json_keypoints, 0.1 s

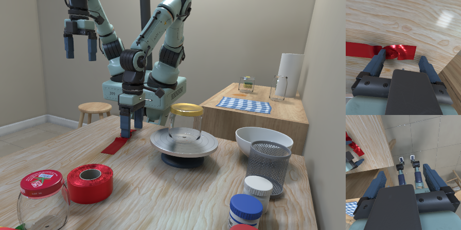R 363 9 979, 0 0 -100, 0 -100 0, 94. L 401 256 764, 0 0 -100, -99 -13 0, 85. Camera 1033 670 1050, -88 -38 -29, -41 91 6
{"right": {"points": [363.3, 8.7, 1099.3, 363.3, 65.7, 979.3, 363.3, -48.3, 979.3]}, "left": {"points": [400.9, 256.0, 884.3, 349.2, 249.2, 764.1, 453.2, 263.0, 764.4]}}

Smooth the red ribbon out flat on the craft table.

{"right": {"points": [363.3, 8.8, 1099.3, 363.3, 65.8, 979.3, 363.3, -48.2, 979.3]}, "left": {"points": [395.3, 255.4, 885.8, 342.8, 248.5, 766.0, 446.7, 262.4, 765.6]}}
